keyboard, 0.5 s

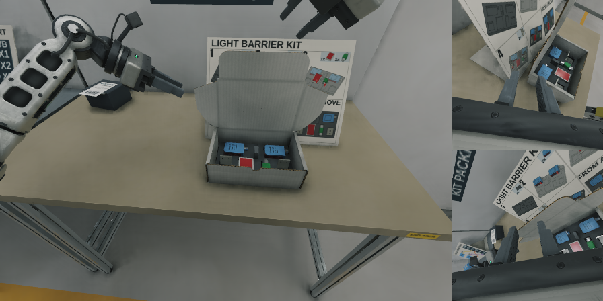R 122 55 397, -27 62 74, 75 62 -25, 32. L -121 205 458, 79 57 22, 28 -1 -96, 30. Base. Head 10 42. Camera 394, 0 67 74, 100 0 0

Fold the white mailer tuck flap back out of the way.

R> d20 r3 w9 k4 e2 j24 L> d8 r4 s2 e8
